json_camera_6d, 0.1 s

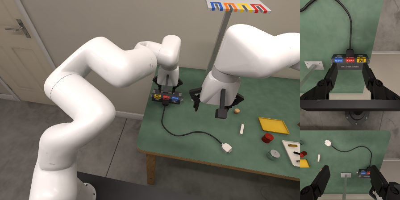R 218 30 550, 0 69 72, -98 -13 13, 89. L 89 -59 808, 1 65 76, -98 -13 13, 59. Camera 1507, 0 -69 -72
{"right": {"position": [0.218, 0.030, 0.550], "rotation": [-0.184, 0.712, -0.678, -0.983, -0.133, 0.127], "gripper": 0.089}, "left": {"position": [0.089, -0.059, 0.808], "rotation": [-0.186, 0.745, -0.640, -0.983, -0.134, 0.129], "gripper": 0.059}}

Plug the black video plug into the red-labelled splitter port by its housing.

{"done": true}
